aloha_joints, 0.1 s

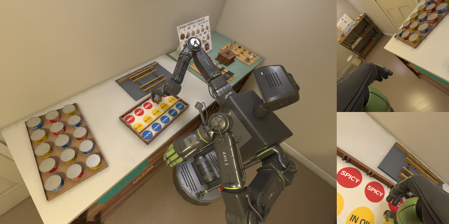R joints -28 114 24 132 70 -91 123, 367 -394 64, 0 0 -100, 38 -92 0, 15, tips 15 32 125, 23 62 126, 6 62 125, -10 40 66, -21 39 60. L joints 101 19 -61 109 72 -115 80, 425 28 246, 0 0 -100, -100 0 0, 96, tips 15 12 123, 21 -106 124, 4 -106 125, -13 -107 122, -28 -104 102. Torso joints 339. Base. Camera 626 220 851, -31 -52 -80, -92 37 12
[1.770, 0.328, -1.069, 1.900, 1.250, -2.011, 1.391, 1.00, 0.015, 0.012, 0.123, 0.021, -0.106, 0.124, 0.004, -0.106, 0.125, -0.013, -0.107, 0.122, -0.028, -0.104, 0.102, -0.490, 1.986, 0.422, 2.306, 1.219, -1.595, 2.147, 0.16, 0.015, 0.032, 0.125, 0.023, 0.062, 0.126, 0.006, 0.062, 0.125, -0.010, 0.040, 0.066, -0.021, 0.039, 0.060, 0.339, 0.000, 0.000, 0.000]

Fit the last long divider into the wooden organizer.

[1.768, 0.330, -1.071, 1.900, 1.248, -2.010, 1.389, 1.00, 0.015, 0.012, 0.123, 0.021, -0.106, 0.124, 0.004, -0.106, 0.125, -0.013, -0.107, 0.122, -0.028, -0.104, 0.102, -0.252, 1.679, 0.287, 2.190, 1.073, -1.684, 1.798, 0.16, 0.015, 0.032, 0.125, 0.023, 0.062, 0.126, 0.006, 0.062, 0.126, -0.010, 0.040, 0.066, -0.021, 0.039, 0.060, 0.340, 0.000, 0.000, 0.000]
